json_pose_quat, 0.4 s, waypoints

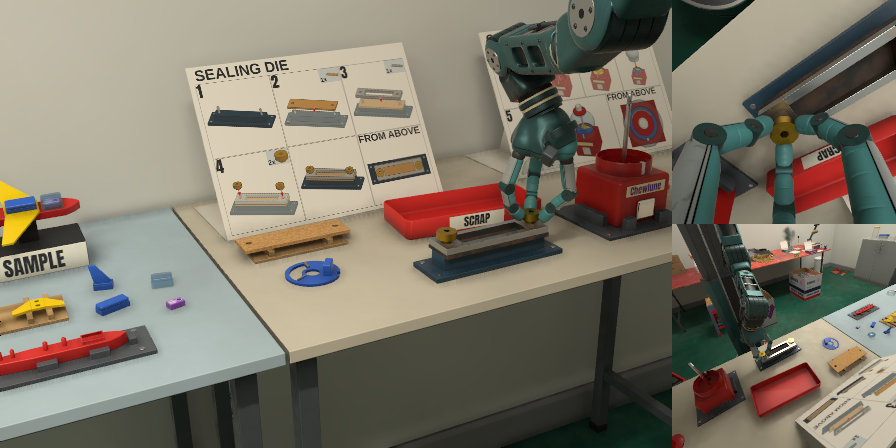R 432 -271 67, 12 1 -99, 99 2 12, 23, tips 0 -21 152, 18 10 152, -15 9 153. Base. Camera -109 801 517, 61 -70 -37, -76 -65 -4
{"arm": {"position": [0.432, -0.271, 0.067], "rotation": [0.038, 0.698, 0.714, 0.044], "gripper": 0.023, "thumb": [0.000, -0.021, 0.152], "index": [0.018, 0.010, 0.152], "middle": [-0.015, 0.009, 0.153]}, "base": [0.000, 0.000, 0.000]}

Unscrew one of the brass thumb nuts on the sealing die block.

{"arm": {"position": [0.431, -0.269, 0.068], "rotation": [0.018, 0.318, 0.946, 0.053], "gripper": 0.008, "thumb": [0.000, -0.005, 0.144], "index": [-0.004, -0.001, 0.139], "middle": [0.008, -0.003, 0.139]}}
